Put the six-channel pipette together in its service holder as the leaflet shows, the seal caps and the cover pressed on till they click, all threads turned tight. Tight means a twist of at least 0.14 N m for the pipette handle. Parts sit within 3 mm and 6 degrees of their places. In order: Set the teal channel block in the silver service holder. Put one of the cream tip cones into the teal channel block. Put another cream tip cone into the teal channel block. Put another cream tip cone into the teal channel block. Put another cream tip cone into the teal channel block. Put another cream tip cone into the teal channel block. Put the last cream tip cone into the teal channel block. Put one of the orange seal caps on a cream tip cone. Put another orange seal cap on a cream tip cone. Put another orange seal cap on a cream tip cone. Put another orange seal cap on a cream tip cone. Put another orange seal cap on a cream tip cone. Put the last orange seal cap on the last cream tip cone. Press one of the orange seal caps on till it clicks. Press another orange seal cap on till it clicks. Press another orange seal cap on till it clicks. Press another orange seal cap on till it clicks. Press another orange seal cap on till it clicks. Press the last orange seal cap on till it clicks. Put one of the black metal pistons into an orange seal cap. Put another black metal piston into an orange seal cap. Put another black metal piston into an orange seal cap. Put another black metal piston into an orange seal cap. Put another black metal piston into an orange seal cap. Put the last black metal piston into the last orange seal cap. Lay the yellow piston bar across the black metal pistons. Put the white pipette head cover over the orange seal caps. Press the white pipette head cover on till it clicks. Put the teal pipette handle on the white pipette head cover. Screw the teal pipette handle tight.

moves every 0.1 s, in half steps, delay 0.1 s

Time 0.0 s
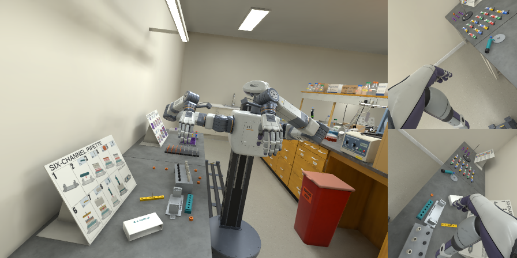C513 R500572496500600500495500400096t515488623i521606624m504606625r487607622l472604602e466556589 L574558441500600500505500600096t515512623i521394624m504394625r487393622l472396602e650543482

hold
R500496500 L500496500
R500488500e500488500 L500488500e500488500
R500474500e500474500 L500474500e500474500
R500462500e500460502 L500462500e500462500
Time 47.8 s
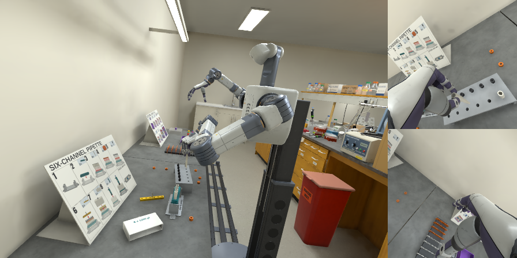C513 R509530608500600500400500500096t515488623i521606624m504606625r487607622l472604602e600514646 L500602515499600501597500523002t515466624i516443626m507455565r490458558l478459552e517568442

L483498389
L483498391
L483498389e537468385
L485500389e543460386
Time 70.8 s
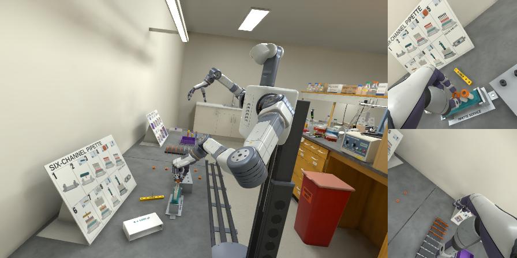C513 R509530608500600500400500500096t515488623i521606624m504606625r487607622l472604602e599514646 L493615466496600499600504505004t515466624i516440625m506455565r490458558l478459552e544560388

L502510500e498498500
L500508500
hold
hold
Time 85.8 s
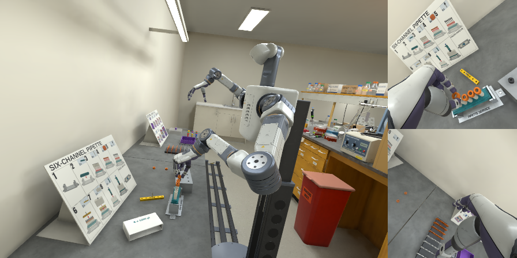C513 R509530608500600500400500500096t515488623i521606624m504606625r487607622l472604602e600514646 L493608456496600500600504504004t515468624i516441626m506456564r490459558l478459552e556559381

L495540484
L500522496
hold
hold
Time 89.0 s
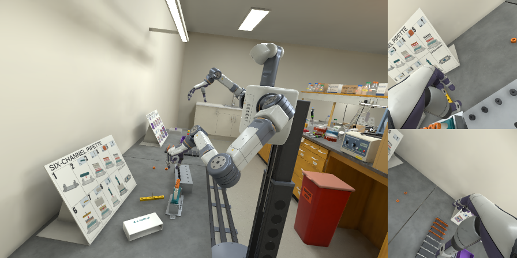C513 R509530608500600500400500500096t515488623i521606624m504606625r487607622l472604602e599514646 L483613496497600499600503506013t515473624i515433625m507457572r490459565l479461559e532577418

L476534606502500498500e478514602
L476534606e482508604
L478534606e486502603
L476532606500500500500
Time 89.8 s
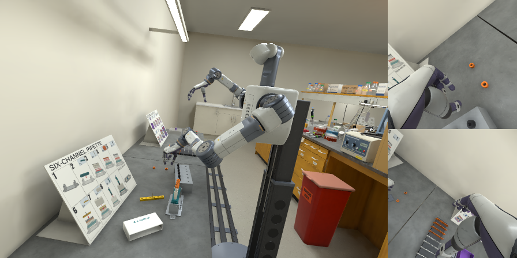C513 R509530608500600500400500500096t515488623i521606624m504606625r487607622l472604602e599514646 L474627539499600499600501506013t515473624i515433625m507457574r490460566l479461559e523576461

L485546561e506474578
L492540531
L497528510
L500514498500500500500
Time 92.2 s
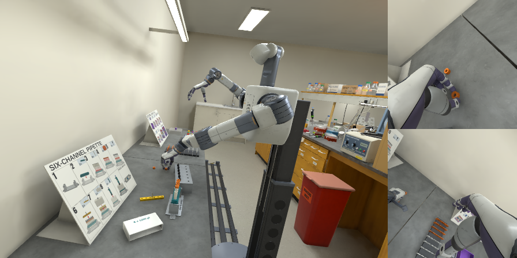C513 R509530608500600500400500500096t515488623i521606624m504606625r487607622l472604602e600514646 L470641553500600500600500505004t515466625i515438626m507457574r490460566l479461559e520565479

Lt501494498i501508497m500500497r500500498l500500498
L502500500r500500497l501500497
L502482500t500492498i501508498m500500497r500500497e499504490
L502460496m500500497r500500497l501499498e494506478
L504442478t501491498m500500497r500500497l500500498
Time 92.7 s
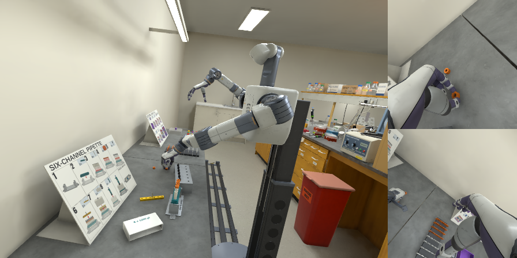C513 R509530608500600500400500500096t515488623i521606624m504606625r487607622l472604602e600514646 L471640553501600500600499505003t515466624i515440625m507457571r490460563l479461557e520565478

L508436455t501492498m500500497r500500497l500500498
L512444425500500502500
L518458404m500500497r500499498l500499498
L521468390e480492381
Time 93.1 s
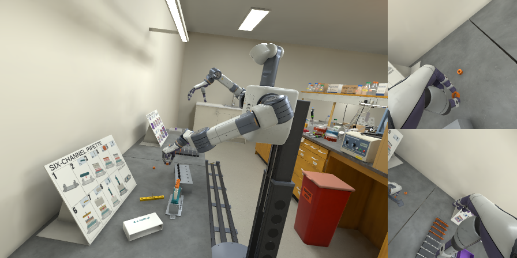C513 R509530608500600500400500500096t515488623i521606624m504606625r487607622l472604602e600514646 L472629545500600501600500505003t515466624i515439626m507456567r490460560l479460554e516564465

L521472386e488488381
L523474386498500500500m500499499r500499499l500499499e497486384
L523474386e507486385
L523474386e513482387
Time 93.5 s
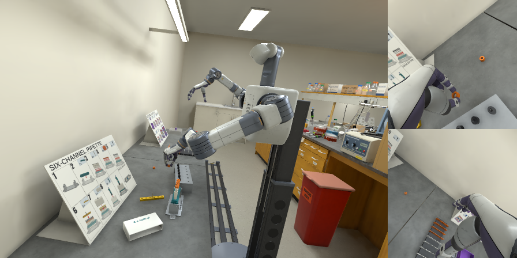C513 R509530608500600500400500500096t515488623i521606624m504606625r487607622l472604602e600514646 L477622523499600501600501505003t515466624i515439626m507456565r490459558l478459553e514563441

L521474386500498500500r500499499e519476386
L523474386e527474389
L523474388500500500500e535470391
L523474390e542466392
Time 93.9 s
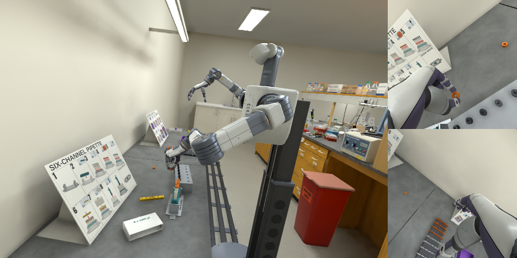C513 R509530608500600500400500500096t515488623i521606624m504606625r487607622l472604602e600514646 L482617499498600501600502506003t515466624i515439626m507455565r490458557l478458552e518558418

L523472388e550460394
L521472388498500502500e560460397
L521472388e568454400
L523474388e577450406
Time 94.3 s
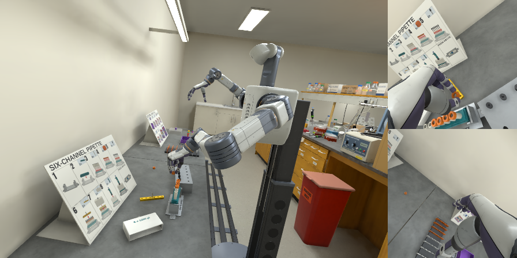C513 R509530608500600500400500500096t515488623i521606624m504606625r487607622l472604602e600514646 L486611477497600500600503505003t515466624i515439626m507455565r490458557l478459552e528551396

L523478392500500500500e583448413
L520494402
L516514420
L510534451
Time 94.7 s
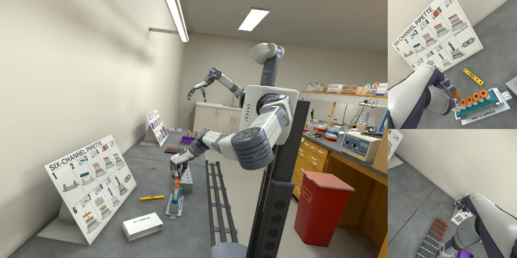C513 R509530608500600500400500500096t515488623i521606624m504606625r487607622l472604602e600514646 L491607455496600500600504506003t515466624i515439626m507455565r490458557l478458552e544541379

L504544476
L500532494
L500514498
hold
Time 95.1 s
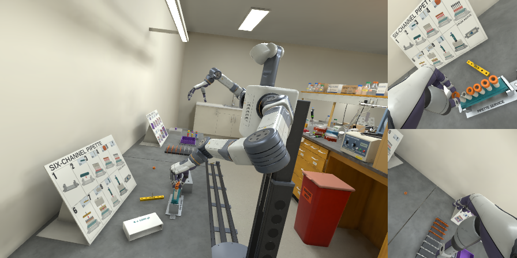C513 R509530608500600500400500500096t515488623i521606624m504606625r487607622l472604602e600514646 L492614448497600500600503505003t515466624i515439626m507455565r490458557l478458552e550542376

hold
hold
L499502514
L500502528500500502500
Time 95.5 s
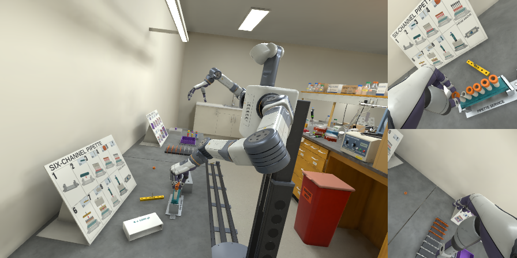C513 R509530608500600500400500500096t515488623i521606624m504606625r487607622l472604602e600514646 L493614448497600500600503506003t515466624i515439626m507455565r490458557l478458552e550541376

L500506524
L501510510
L500512500
L500510498
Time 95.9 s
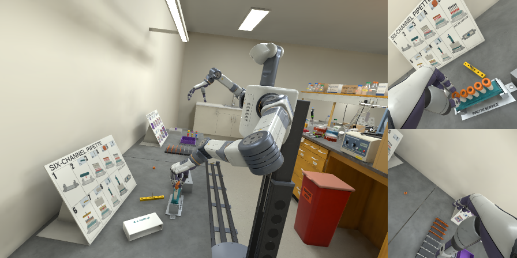C513 R509530608500600500400500500096t515488623i521606624m504606625r487607622l472604602e600514646 L492615452496600500600504506003t515466624i515439626m507455565r490458557l478458552e548544378

L500510498
L500508500
hold
hold
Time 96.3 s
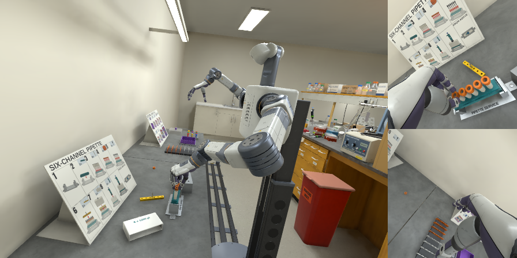C513 R509530608500600500400500500096t515488623i521606624m504606625r487607622l472604602e600514646 L493617452496600500600504506003t515466624i515439626m507455565r490458557l478458552e548545378

L500500500
hold
hold
Lt501496499i501504499
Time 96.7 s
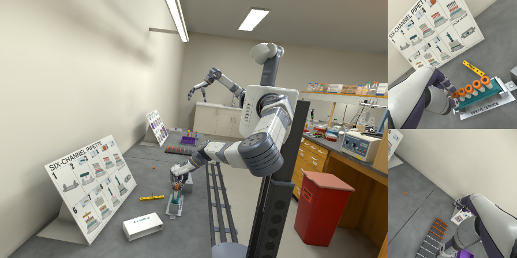C513 R509530608500600500400500500096t515488623i521606624m504606625r487607622l472604602e600514646 L492618452496600500600504506003t515466624i515439626m507455565r490458557l478458552e548545378

L500498500t501500500i500501500
Lt500502500i500498500
L500492500t499504500i499496500
L500464500t499507500i499494500m500500502r500500502l500500502e496478494
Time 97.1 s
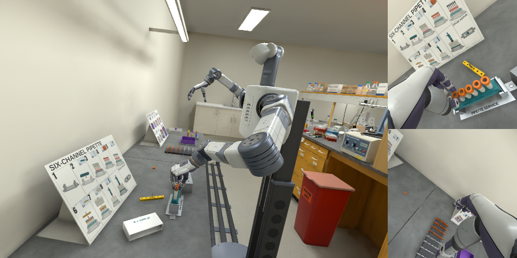C513 R509530608500600500400500500096t515488623i521606624m504606625r487607622l472604602e600514646 L492617452496600500600504506006t515467625i515438626m507455565r490458557l478458552e548545378

L498434502t500505500m499499504l500502504
L493428515500502500500i500498500m499501506r500502506l500501503
L487444535500506498500m500501505r500501505l501502503
L475474562500510498500i500501499m500500502r499500503l501501503
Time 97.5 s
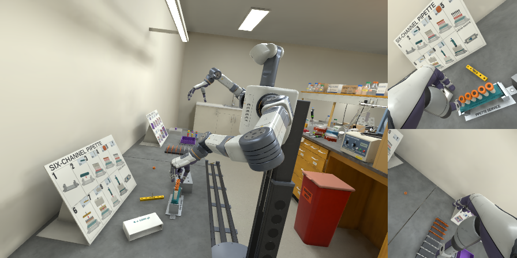C513 R509530608500600500400500500096t515488623i521606624m504606625r487607622l472604602e599514646 L492607453496600500600504505014t515473625i515432626m506455569r490459560l478460555e547540377

L463500585500514498500m500500502r500500502
L458518598500516498500m500500502r500500502l500500502e421528570
L458526600498518500500e426528576
L458530600500518500500m500500502r500500501e434528580
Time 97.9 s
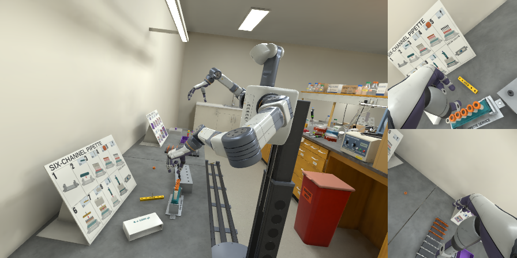C513 R509530608500600500400500500096t515488623i521606624m504606625r487607622l472604602e599514646 L484606471497600500600503495013t515473625i515433625m506456572r490459565l479461559e530545391

L460532600500518500500e442528581
L460530600500516500500e446526583
L460530600500516500500e451522586
L458530600500518500500
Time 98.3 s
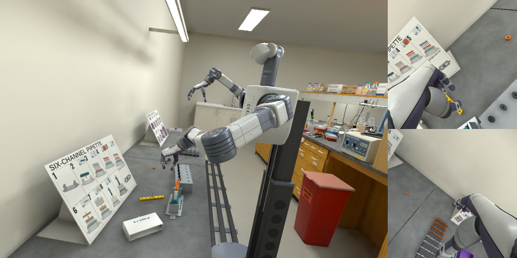C513 R509530608500600500400500500096t515488623i521606624m504606625r487607622l472604602e600514646 L477611488498600500599502484013t515473625i515433625m507456574r490459566l478461559e521549404

L458530600500518500500
L460530600500518500500
L460530600502516500500e473512592
L458530600502516500500e476508596
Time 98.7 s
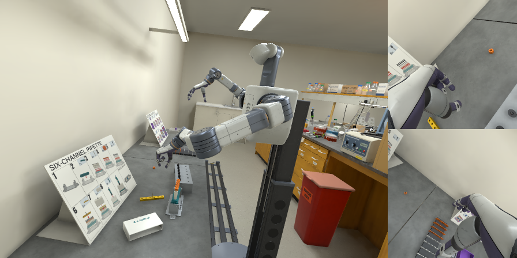C513 R509530608500600500400500500096t515488623i521606624m504606625r487607622l472604602e599514646 L468618509498600500596501472013t515473625i515433625m507456574r490459566l478461559e513554422

L458530600500516500500e482506600
L458530602500518500500e488508605
L460530600500518500500e497506609
L460530600500518500500e509518614
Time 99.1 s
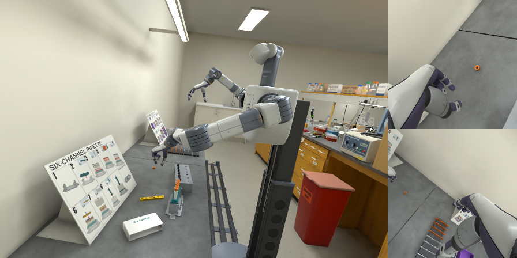C513 R509530608500600500400500500096t515488623i521606624m504606625r487607622l472604602e599514646 L460624529499600500592501461013t515473625i515433625m507456574r490459566l478461559e509555443

L459532596502516500500e522524619
L466542579502512500500
L476548556500510500500
L486540529
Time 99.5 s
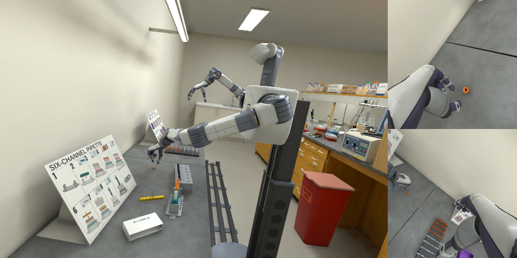C513 R509530608500600500400500500096t515488623i521606624m504606625r487607622l472604602e599514646 L452631548500600500587500451013t515473625i515433625m507456574r490459566l479461559e512558466

L495526508
L498512498
L500506498
hold
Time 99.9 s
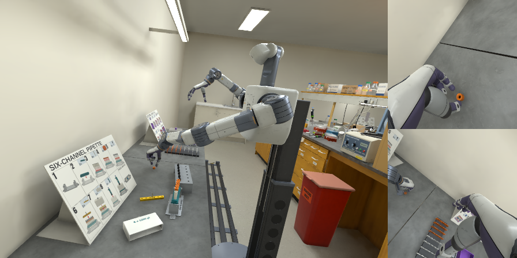C513 R509530608500600500400500500096t515488623i521606624m504606625r487607622l472604602e600514646 L450636552500600500586500449013t515473625i515433625m507456574r490459566l479461559e516560475

hold
hold
L500518500
L502532500t500494500i500504500
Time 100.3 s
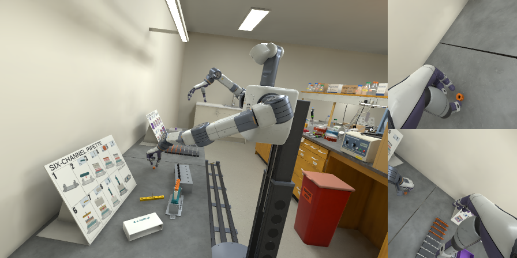C513 R509530608500600500400500500096t515488623i521606624m504606625r487607622l472604602e600514646 L450637552500600500586500449013t515473625i515433625m507456574r490459566l479461559e516560475

L502530500
L500514500t500495500i500505500
Lt500495500i501505500
Lt500495500i501505500
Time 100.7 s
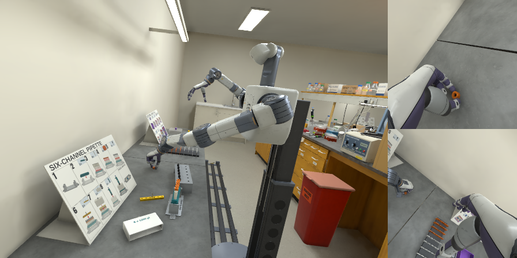C513 R509530608500600500400500500096t515488623i521606624m504606625r487607622l472604602e600514646 L450641552500600500586500448006t515468625i515437625m507456574r490459566l479461559e518562479

Lt500499500i500501500
L498502500t501495498i501505498m500500499r500500499
Lt501493497i501507497m500500497r500500497l501500497
Lt501492497
